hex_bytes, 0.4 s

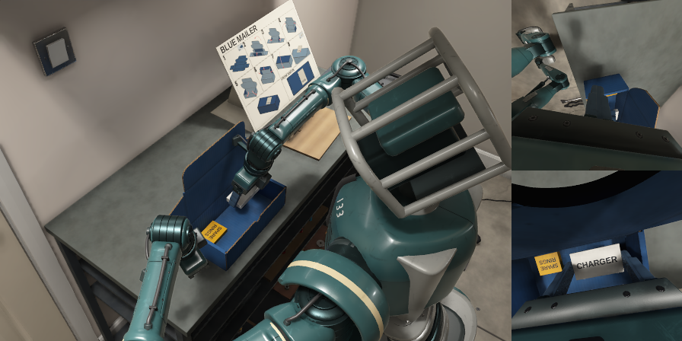R -22 909 834, -25 95 18, 57 0 82, 84. L -129 849 580, 7 92 38, -57 -27 77, 0. Base. Camera 979, 1 70 71, 100 -1 0

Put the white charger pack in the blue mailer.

79E7E8A318008008003EF800800800800800800FFF800800800
